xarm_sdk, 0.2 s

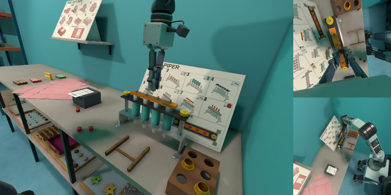R 476 -244 1035, 0 0 -100, -100 1 0, 18. Base. Camera 89 -453 1165, 79 48 -39, 54 -83 8
arm.set_servo_cartesian([475.7, -243.7, 1035.1, 179.9, 0.3, -90.6])
arm.set_gripper_position(108)
base.move(0.0, 0.0, 0.0)

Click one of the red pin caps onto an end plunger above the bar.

arm.set_servo_cartesian([488.4, -287.5, 1038.4, 180.2, 0.0, -90.6])
arm.set_gripper_position(0)
base.move(0.0, 0.1, 0.0)
